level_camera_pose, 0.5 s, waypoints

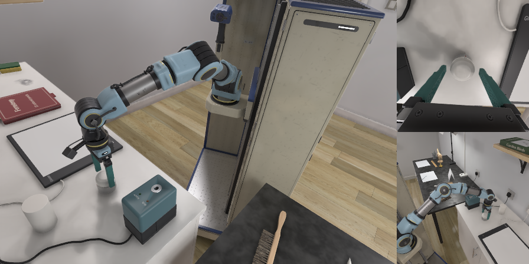R -258 611 531, 0 100 -1, -71 1 71, 80. Camera 671, 5 60 80, 100 -9 0
R436653383500600499429501571080

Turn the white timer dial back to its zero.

R436654383500600499429501571080
